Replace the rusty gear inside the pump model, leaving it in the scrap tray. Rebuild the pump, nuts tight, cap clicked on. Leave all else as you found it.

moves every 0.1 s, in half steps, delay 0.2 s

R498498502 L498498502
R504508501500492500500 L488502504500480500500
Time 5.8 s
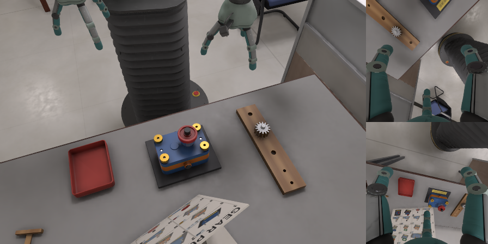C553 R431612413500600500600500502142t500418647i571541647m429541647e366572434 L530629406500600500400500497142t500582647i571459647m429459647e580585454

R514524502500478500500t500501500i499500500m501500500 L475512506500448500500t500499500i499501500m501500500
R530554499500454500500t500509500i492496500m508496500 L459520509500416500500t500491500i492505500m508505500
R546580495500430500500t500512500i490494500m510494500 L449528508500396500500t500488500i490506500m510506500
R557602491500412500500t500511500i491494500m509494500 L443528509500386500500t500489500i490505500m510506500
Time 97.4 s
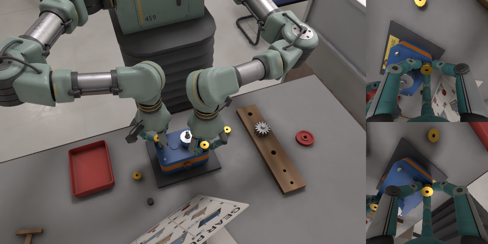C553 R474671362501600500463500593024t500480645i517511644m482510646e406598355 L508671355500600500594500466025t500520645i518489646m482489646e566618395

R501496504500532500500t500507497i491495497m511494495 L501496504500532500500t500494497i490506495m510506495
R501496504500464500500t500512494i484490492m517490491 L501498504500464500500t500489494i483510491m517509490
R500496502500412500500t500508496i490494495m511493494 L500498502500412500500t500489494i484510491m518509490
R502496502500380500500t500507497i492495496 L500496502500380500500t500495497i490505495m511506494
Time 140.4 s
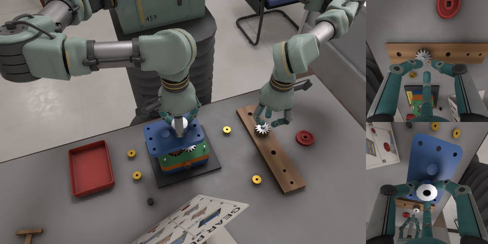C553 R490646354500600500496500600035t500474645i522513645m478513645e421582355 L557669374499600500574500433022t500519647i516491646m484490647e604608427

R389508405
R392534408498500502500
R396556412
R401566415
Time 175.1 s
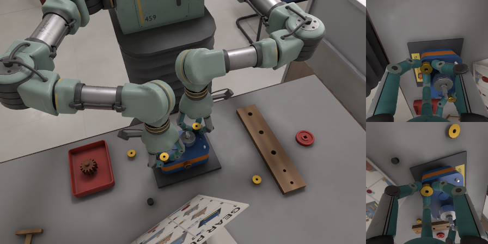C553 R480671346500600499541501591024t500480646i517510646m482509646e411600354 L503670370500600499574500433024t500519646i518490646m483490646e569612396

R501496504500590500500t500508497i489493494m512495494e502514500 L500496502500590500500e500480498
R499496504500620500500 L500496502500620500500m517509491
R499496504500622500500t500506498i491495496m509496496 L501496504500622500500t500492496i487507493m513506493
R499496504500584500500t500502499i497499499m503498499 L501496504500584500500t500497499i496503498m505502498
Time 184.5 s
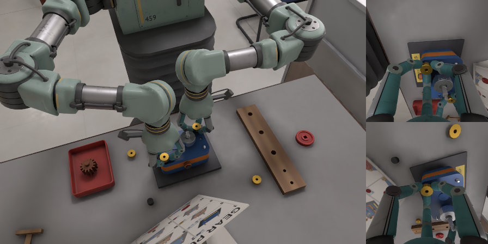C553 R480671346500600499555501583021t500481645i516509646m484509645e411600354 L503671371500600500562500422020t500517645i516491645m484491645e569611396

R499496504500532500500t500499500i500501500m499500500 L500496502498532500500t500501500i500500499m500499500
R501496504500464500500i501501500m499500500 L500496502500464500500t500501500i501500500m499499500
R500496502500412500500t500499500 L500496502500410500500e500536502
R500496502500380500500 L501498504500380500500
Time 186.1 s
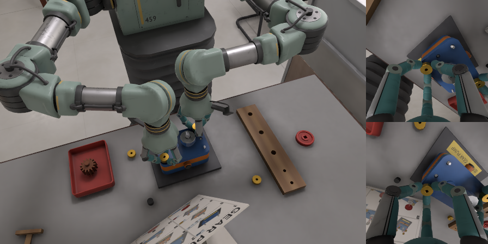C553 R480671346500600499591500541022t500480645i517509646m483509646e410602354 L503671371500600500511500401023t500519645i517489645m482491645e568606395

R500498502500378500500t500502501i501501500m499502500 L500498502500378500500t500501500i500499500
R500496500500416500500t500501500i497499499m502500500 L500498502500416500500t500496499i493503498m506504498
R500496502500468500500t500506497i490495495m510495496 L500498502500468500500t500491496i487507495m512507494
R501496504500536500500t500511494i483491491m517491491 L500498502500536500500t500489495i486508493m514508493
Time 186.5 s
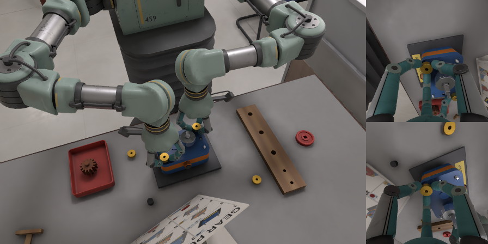C553 R480671346500600500549500587025t500479646i517510646m482509646e411598354 L503671371500600500568500427025t500519645i518490645m482490645e568611396

R501498504500588500500t500510496i486491493m515492493 L500498502500590500500t500492497i489505495m509506495
R500496502500620500500t500509496i486493493m513493493 L500496502500620500500i490506495
R498496502500622500500t500507497i489495495m510495495 L500496502500622500500t500495498i493505497m508503497
R498496502500584500500t500502499i496498499m503498499 L500496502500584500500t500498499i498502499m503501499
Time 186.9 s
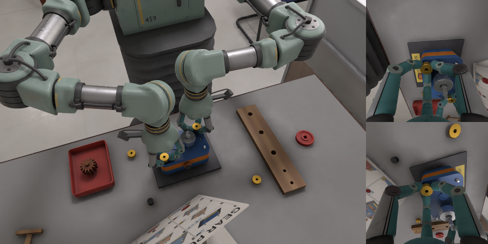C553 R480671346501600500555500583020t500481645i516508645m484508645e411599354 L503671371500600500562500422020t500518645i516490645m484492645e568611395

R499496504500534500500t500499500i501500500m499500500 L500496502498532500500t500501500i501500500m500499500
R501496504500464500500 L501498504498464500500e505522503
R501498504498412500500i500500499 L500498502498410500500
R500498502498380500500 L501498504500380500500
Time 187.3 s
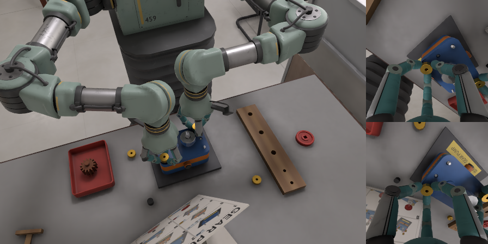C553 R480671346500600500591500541023t500480645i516509646m483509646e410603354 L503671371501600500511500401023t500518645i517489645m483492645e568605395

R500498502498378502500t500501502i501501501m499502501 L500498502500378500500t500501500i500500501m500499500
R500496502500416500500t500501500i497498499m504500499 L500498502500416500500t500496499i494503498m506503498
R500496502500468500500t500507497i490494495m511496495 L500498502500468500500t500491496i487507494m512507494
R500498502500536500500t500512494i483491491m518491491 L500498502500536500500t500487494i483510490m517510491
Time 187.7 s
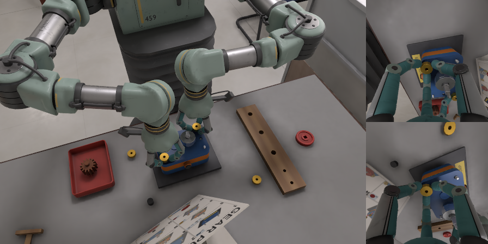C553 R479671346500600499549501587025t500479646i517510646m482509646e411599354 L503671371501600500568499427025t500519645i518489646m482490645e568612396

R500498502500588500500t500507497i489494495m512494495 L500498502500590500500t500493497i489506494m510506495
R500496502500620500500m510494495 L500496502500620500500i490506495
R498496502500622500500t500505498i492496496m507496496 L500496502500622500500t500495498i492505497m508503497
R500496502500584500500t500502499i497499499m503498499 L502496502500584500500t500498499i497502499m503501499
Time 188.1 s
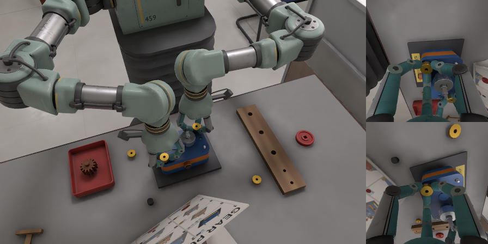C553 R480671346500600499555500583021t500481645i516508645m484509645e411599354 L503671371501600500562500422020t500517645i516490645m484492645e568611395

R501496504500532500500t500499500i501500500m500501500 L502496502500532500500t500501500i501500500m500500499
R501496504500464500500i501500500m499500500 L502498502500464500500m500500499
R501498504500412500500 L500498502500412500500
R500498502500380500500m501500499 L501498504500380500500
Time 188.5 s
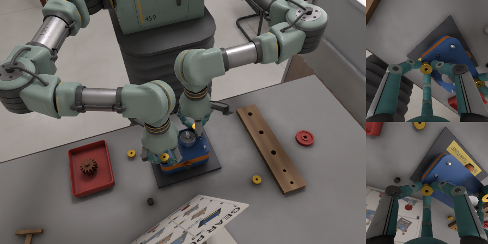C553 R480671346500600499591500541023t500480646i517509646m483509646e410603354 L503671371501600500511500401023t500518645i517489646m483491645e568605395

R500498502498378500500t500502501i502502501m499502501 L501498504498378500500t500501501m499499501e501544504
R500496502498416500500t500501500i497499499m503499499 L501498504498416500500t500497499i493504497m505502498
R501496504500468500500t500507497i489495495m510495495 L500498502500468500500t500491497i487507494m511507495
R501496504500536500500t500512494i483490491m517490491 L500498502500536500500t500487494i483510491m516510491
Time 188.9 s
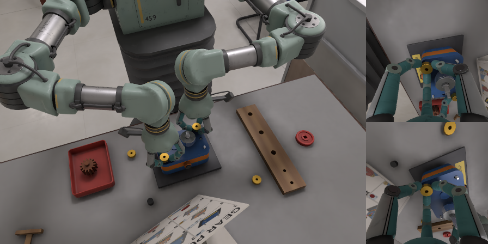C553 R479671346500600500549500587025t500479646i518510646m482510646e410599354 L503671371500600500568500427025t500519645i519490646m482490645e568611396

R500496502500590500500t500508496i489494495m512494495e504512499 L500498502500588500500t500493497i489506495m510506496
R500496502500620500500m510495495 L500496502500620500500
R500496502500622500500t500506498i492496497m508496497 L500496502500622500500t500495498i492505497m507503497
R501496504500584500500t500502499i497499499m503498499 L500496502500584500500t500498499i497502499m503501499
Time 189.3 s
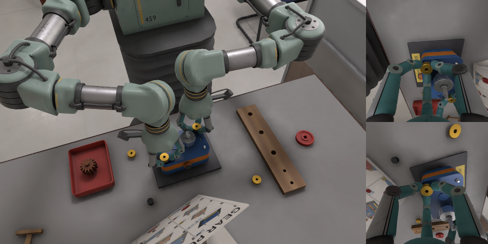C553 R480671346500600499555500583021t500481645i516508645m484509645e411599354 L503671371500600500562500422021t500517645i516490645m484491645e568611396

R501496504500532500500t500499500i501500500m499500500 L500496502500532500500t500501500i501500500m500500499
R501496504500464500500i501501500 L502498502500464500500
R500498502500418500500 L502498502500418500500m500500499
R500498502500426500500 L500498502500426500500
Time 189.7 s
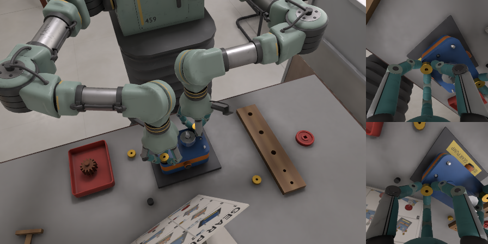C553 R480671346500600499591500541023t500479646i517509646m483509646e410602354 L503671371500600500511500401023t500518645i517489646m482491645e568606395

hold
R499496504500490500500m501500499 L501498504498490500500
Ri499499499 Li499500499
R500498502
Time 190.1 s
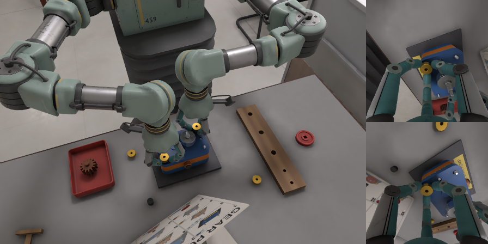C553 R480671346500600500568500573025t500479646i518510646m482509646e411600354 L503671370500600500548500412024t500519645i518490646m482490645e568609395

R500498502500494500500 L500498502500492500500
R500498502500454500500 L500498502500454500500
R500496502498418500500t500502501i502501501m501500501 L498498502500418500500t500501501i501499501m498498502
R500496502498426500500t500501500i498499500m502500500 L498498502500428500500t500498500i497501500m502501500
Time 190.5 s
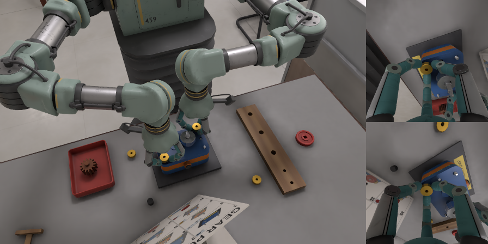C553 R480671346500600500567500574024t500479646i517510645m482509645e410600354 L503671371500600499550499413024t500519645i518490645m482490645e569609395

R500496502500470500500t500507497i491495496m509495496 L500496502500470500500t500495498i492504497m507504497
R501498504500536500500t500511494i485492492m514492492 L500496502500536500500t500492497i489506496m510506496
R501498504500590500500t500508496i490494495m511495495 L500496502500588500500t500492497i489506495m509505496
R501498504500620500500t500509497i489494495m511494495 L500496502500620500500t500492497m510505496
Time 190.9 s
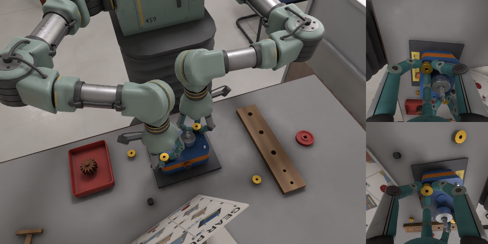C553 R479671346500600499534500594023t500480646i516509645m483509645e411598354 L503671371500600500579500438023t500518646i518490646m483490645e568613396

R500496502500622500500t500507498i492496497m508496497 L500496502500622500500t500494498i492505496m507503497
R500496502500584500500t500502499i497499499m503498499 L500496502500584500500t500498499i497502499m503501499
R501498504500532500500t500499500i500501500m499500500 L500498502500532500500t500501500i501500500m499500500
R501498504500464500500t500499499 L500498502500464500500t500502500i502500500m499499500
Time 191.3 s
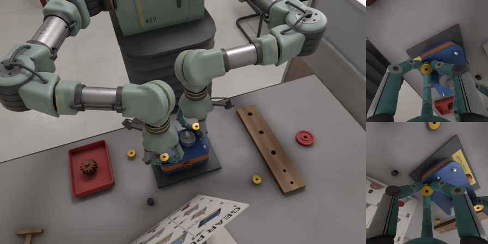C553 R480671346500600499583500555021t500481646i516508645m484509645e410602354 L503671371500600500527500404021t500517645i516489645m483491645e568607395

R501498504500412500500 L500498502500412500500
R500498502500380500500 L502498502498380500500
R500496502500378500500t500502501i502501501m499502501 L503498504498378500500t500499501i498501501m501500501
R500496502498416500500t500500501i499499500m502500500 L501498504500416500500i500500501m502501501
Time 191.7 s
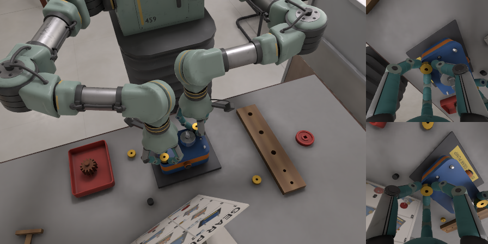C553 R480671346500600500579500561024t500479645i517510645m482509646e410601354 L503671370501600500534500406025t500519646i519489646m482490645e568607395

R500496502498468500500t500506498i491494496m509495496 L499498504500468500500i501499501
R501498504500536500500t500511494i484490491m516491491 L500498502500536500500t500498499i496502498m503502499e500498500
R500498502500588500500t500508496i489494494m511494494 L500498502500588500500t500493496i490506495m508505495
R500496502500620500500m510494495 L500498502500620500500t500494497i491505496m507503496
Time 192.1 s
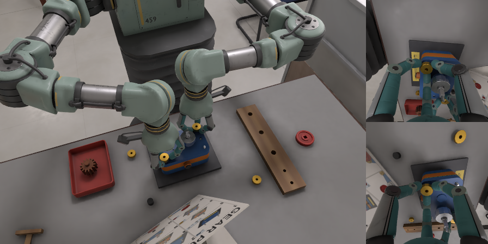C553 R479671346500600499534501594023t500479646i516510646m483509646e411598354 L503671371500600500579500439025t500519647i519489647m482490646e568612395

R500496502500622500500t500505498i492497497m507495497 L500496502500622500500t500495498i494504497m505502497
R500496502500584500500t500502499i497499499m502498499 L500496502500584500500t500499500i499501500m502501500
R500496502500532500500t500499500i501500500m499500500 L500496502500532500500t500502501i502500501m499499501
R500496502500464500500e502488500 L500496502500464500500t500503500i503499500m498499500
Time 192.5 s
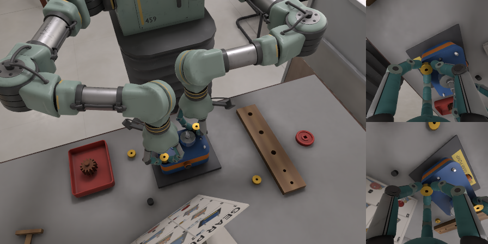C553 R480671346500600499583500555021t500480645i516508645m485509645e410602354 L503671371500600500527500404022t500518646i517489646m483491645e568607395

R500498502500412500500 L500496502498412500500t500503500i503499500m498499500
R500498502500380500500 L500498502498380500500
R501500504500378500500t500499500i499501500 L501500504500378500500t500498500i497502500m503501500
R500496502498416500500t500504499i493498498m507497498 L500498502500416500500
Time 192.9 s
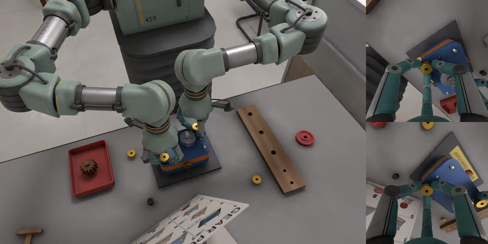C553 R480670346500600500579500562024t500479645i518508645m483510645e410601354 L503670370500600500534500406027t500520646i519488646m481490646e568607395

R500496502498468500500t500509497i487493494m513493494 L500498502500468500500i496503500
R500496502500536500500t500511496i485491493m514492493 L500498502500536500500t500497499i496502498m503502499
R500496502500588500500t500507497i489493494m510494495 L500498502500590500500t500493497i490505495m508505496e504482499
R500496502500620500500e500522500 L500498502500620500500t500490495i488507493m512507493
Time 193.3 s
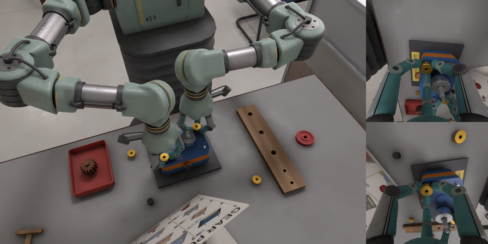C553 R480671346500600499534501594022t500480645i516510645m484509645e411598354 L503671371501600500579500439024t500519646i518490647m483490646e568612396

R500498502500622500500t500505498i491496496m507495497 L500498502500622500500t500493497i492506496m509504496
R498496502500584498500t500502499i497498499m502498499 L500496502500584500500t500499499i498502499m503501499
R498496502500534500500t500499500i501500500m499500500 L500496502500532500500t500502501i502499501m499499501
R498498502500464500500i501500500m499501500 L500496502500464500500t500503501i503499501m498498501
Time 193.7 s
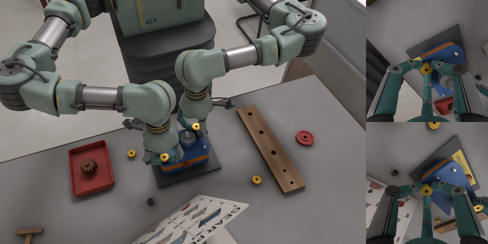C553 R480671346500600499583500555021t500480645i516509645m485509645e411601354 L503671371500600500527500404021t500518645i516490645m483492645e568608395

R500498502500412500500 L501498504500412500500t500503500i503499500m498498500
R500498502500380500500 L500498502500380500500
R500498502498378500500t500497501i498500501m498501501 L500498502498378500500t500498500i497502500m503501500
R501496504498416500500t500503499i494497498m506497498 L500498502500416500500t500496499i496503498m505502498
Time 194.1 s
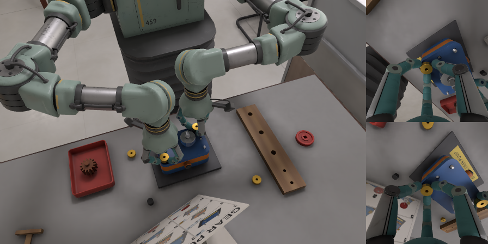C553 R479671346500600500579500561025t500479645i518509646m483510646e410601354 L503671371500600500534500406027t500521646i519489646m481490647e568608395

R501496504500468500500t500509497i487493494m513493494 L501498504500468500500t500498500i499501500m502501500
R500496502500536500500t500514494i482489489m518490490 L500498502500536500500t500498500i497502499m503502499
R500498502500588500500t500508497i489493494m511494495 L500498502500588500500t500494497i490505496m509506496
R500496502500620500500t500507497m509493495 L500498502500620500500t500491496i487507494m512507494
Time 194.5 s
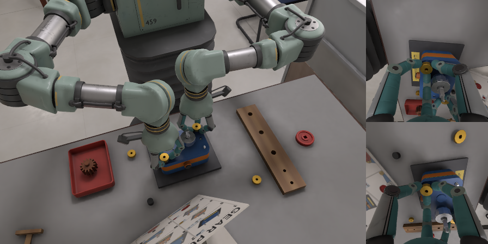C553 R479671346500600499534500594022t500480645i516510646m484509645e411598355 L503671371500600500579500438024t500519646i518490646m483490646e568613395

R500496502500622500500t500505498i492495496m506494497 L501496504500622500500t500494497i491506496m509504496
R498496502500584500500t500502499i497498499m502498499 L500496502500584500500t500499500i498502499m503500499
R498496502500532500500t500499500i500501500m500501500 L500496502500532500500t500502501i502500500m499498500
R498496502500464500500i501501500m499501500 L500496502500464500500t500504501i504499500m498497500
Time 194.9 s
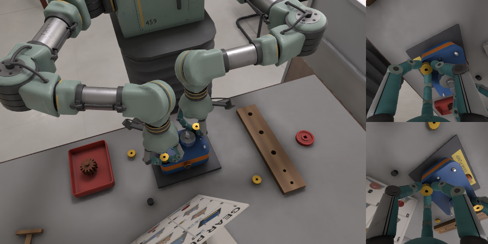C553 R480671346500600499583500555021t500481645i516509646m485510645e410602354 L503671371500600500527500404021t500517645i516490646m483493646e568607395

R500498502500412500500t500499500 L500498502498412500500
R500498502500380500500 L500498502498380500500
R501498504500378500500t500498501i501500500m498499500e508472499 L501498504500378500500t500497500i498502501m503501501
R501496504498416500500t500503499i494496497m505496497 L501498504500416500500i497502501m503501501e498532502
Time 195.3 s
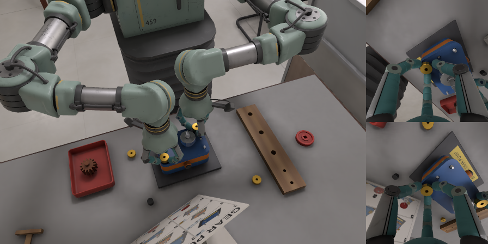C553 R479671346500600499579500562025t500479645i517511646m483511646e410601354 L503671370500600500534500406027t500521646i519489646m481490646e568607395

R500496502498468500500t500509497i487492494m513492494 L500498502500468500500
R500502502500536500500t500514494i481489489m518489490 L500502502500536500500t500497499i496502498m504502498
R500498502500588500500t500510496i485491492m514492493 L500498502500588500500t500493497i491505495m510505495
R500500502500620500500t500508496i487492493m512493494 L500496502500620500500t500491496i490506495m512506494
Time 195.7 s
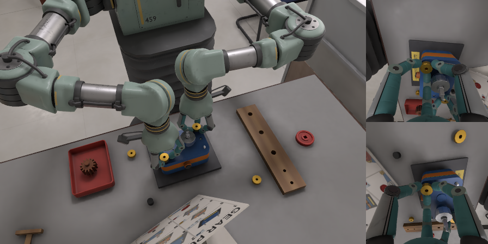C553 R480671346501600499534501594021t500480645i516510645m485509645e411597354 L503671371500600500579500439024t500519647i518490647m483490647e568612396

R498498502500622500500t500507497i490494495m509494496 L500496502500622500500t500495498i494505497m508503496
R498498502502586500500t500502499i496498499m503498499 L500496502500584500500t500499499i498501499m502501499
R498498502500534500500t500499500i500501500m499500500 L500496502500532500500t500502500i501500500m499499500
R498500502500466500500i501501500 L500496502498464500500t500503500i503499500m498498500
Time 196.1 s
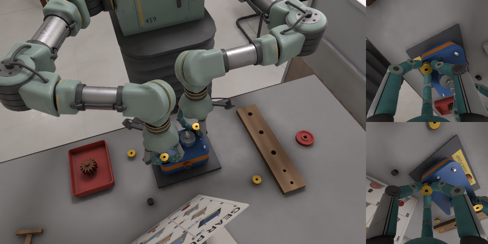C553 R480671346500600499583500556020t500481645i515509645m486509645e411601354 L503671371500600500527500404021t500517646i516490646m483492646e568607395

R498500502500412500500 L500496502498412500500t500504500i503499500m497498500
R500498502500380500500 L500498502500380500500
R500496502498378500500t500499501i499498500m500500501 L501498504500378500500t500498500i497502500m503501500
R501496504498416500500t500505499i492495497m508496497 L501498504500416500500t500497499i496503498m506502498
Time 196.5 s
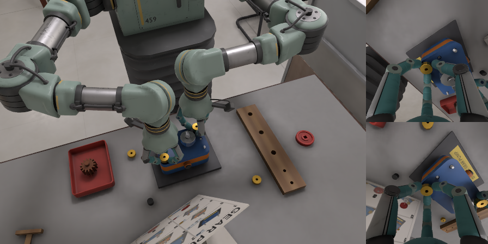C553 R479671346500600500579500561024t500479645i517511646m483510645e410601354 L503671371500600499534499406027t500521646i519489646m481490646e568607395

R501496504500468500500t500510496i485491492m515492493 L501498504500468500500t500498501i498502500m503501500
R500496502500536500500t500512494i483489490m518490490 L500498502500536500500t500498499i496503498m504502498
R500496502500588500500t500507497i490493495m511494495e506510499 L500498502500590500500t500493497i489506495m511506495
R500496502500620500500m510494495 L500498502500620500500t500487494i483510491m518510490
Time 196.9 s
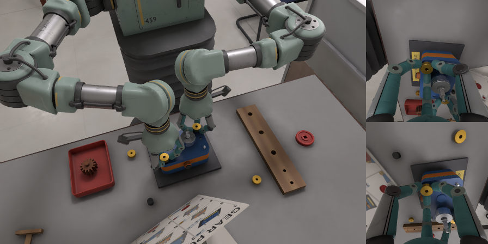C553 R480671346500600499534500594021t500481645i515510646m484509646e411598354 L503671371500600500579500439024t500520646i518490646m482490646e568612395

R500496502500622500500t500505498i492495496m507495496 L500496502500622500500t500492497i489507495m511506495
R498496502500584500500t500502499i497498499m503498499 L502496500500584500500t500498500i498502499m503501499
R498496502500532500500t500499500i500501500m499500500 L500496500500532500500t500502500i502500500m498499500
R498496502500464500500i501501500m499501500 L500496502498464500500t500503500i503500500m498498500
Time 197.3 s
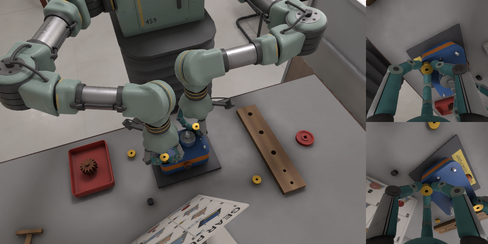C553 R480671346500600499583500555021t500481645i515509646m485509646e411601354 L503671371500600500527500404021t500518645i515489645m484492646e568606395

R500498502500412500500 L500496502498412500500
R500498502500380500500 L500498502500380500500
R500498502500378500500 L500498502500378500500t500501500e498546502
R500496502498416500500 L500498502500416500500
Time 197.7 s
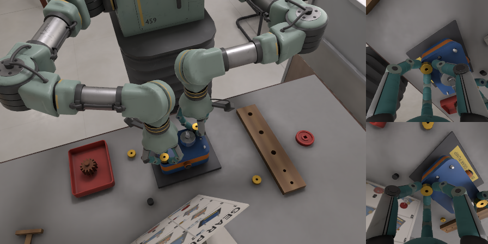C553 R479671346500600500579500562024t500479645i516511646m483510646e410601354 L503671371500600499534499406026t500521646i518489646m481490646e568606395

R501496504498460500500 L500498502498460500500
R501498504t500501499m502499499
Rm501499499 Lm499500500
L500498502500500500500m499501500
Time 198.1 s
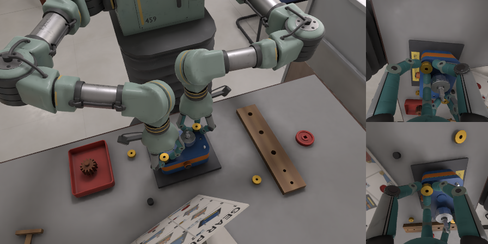C553 R480671346500600499533501594025t500479645i517511646m482510646e411597354 L503671371500600500580500439028t500521646i519489646m481489646e568612396

Rt500497502i499498501m498501501 Lt500498501i498502501m502502501
Rt500501500i495496498m505497498 Lt500497501i497502501m503502501
R500498502500508500500t500506498i490493495m510494496 L500498502500508500500t500501500i501500500m499500500
R500498502500546500500t500510496i486491492m514492493 L500498502500546500500t500498498i496503497m504503497
R500496500500590500500t500507497i489493494m511494495 L500498502500590500500t500494496i490506494m509506494
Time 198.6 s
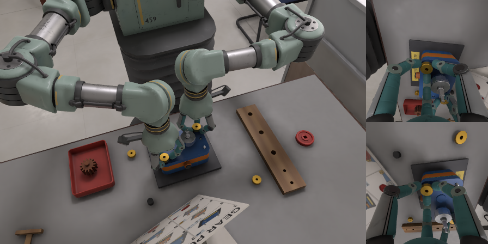C553 R480671346500600499533501595025t500478646i516510646m483510646e411597354 L503671371500600500580499440025t500520646i518489647m482489647e568613396

R500496500500620500500i489494494m509493495 L500496502500620500500t500490496i486509493m514508493
R498496502500622500500t500505498i492496496m507495496 L500496502500622500500t500493497i490506495m510505495
R498496502500584500500t500502500i497498499m502498499 L500496502500584500500t500499500i498502499m503501499
R498496502500532500500t500499500i501500500m499500500 L500496502500532500500t500502500i502499500m499499500
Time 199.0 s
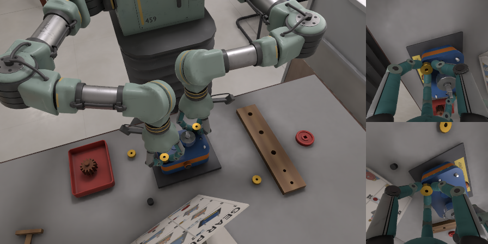C553 R480671346500600499571500570021t500480645i515509646m485510645e411600354 L503671371500600500545500411021t500518645i516490645m483492645e568608395

R498496502500464500500i501500500m499500500 L500496502500464500500
R500498502500412500500 L500496502500412500500t500501500i501500500m500499500
R500498502500380500500 L500498502500380500500
R500498502500378500500t500501501i501500500m498501501 L500498502500378500500t500500502i502499501m498498501
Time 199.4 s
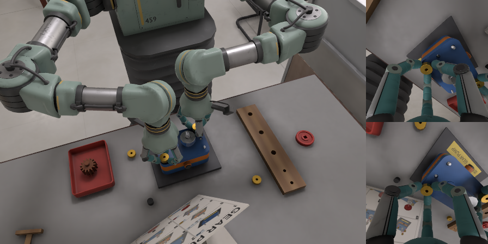C553 R480671346500600499588500547024t500479645i517510646m483511646e410602354 L503671371500600500518500402025t500520645i518489645m482491646e568606395

R501498504500416500500t500500501i497498499m502499500 L500498502500416500500t500499502
R501496504500468500500t500506498i490494495m509494496 L500498502500468500500t500502501i500500501m500500501
R501498504500536500500t500511495i483490491m517490491 L500498502500536500500t500497498i493504498m507504498
R500496502500588500500t500510495i485491492m514492492 L501498504500588500500t500491496i486508494m514508494
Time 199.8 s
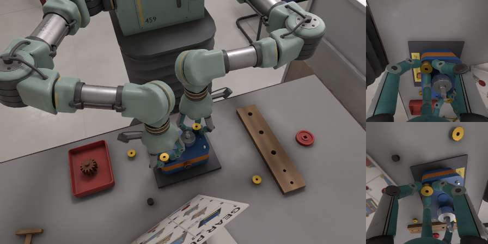C553 R479671346500600500537500593025t500479646i517510646m482511646e411598354 L503671371500600500577500436027t500520647i520489646m481489646e568611395

R500496502500620500500 L500498502498620500500t500486494i481511490m519511490
R500496500500622500500t500507497i490494495m509494495 L500496502498622500500t500491496i487508493m514507493
R498496502500584500500t500502499i497498498m503498498 L500496502500584500500t500498499i497503498m504501498
R498496502500532500500t500499500i501500500m499500500 L500496502500532500500t500503500i502500500m499498500
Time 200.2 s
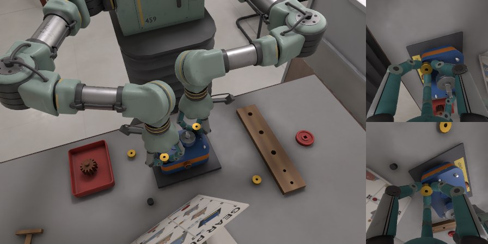C553 R480671346500600500571500571020t500481645i515509645m485509645e411600354 L503671371500600500545500411020t500517645i516489646m484492645e568608395

R498496502498464500500t500498500i501501500m499500500 L500496502500464500500t500503500i503500500m499497500
R500496502498412500500 L500496502500412500500e502532502
R500496502498380500500e510468500 L501498504500380500500i501500500m500499500
R501498504500378500500t500502501i502500501m501499501 L501498504500378500500t500499501i498502501m502501501
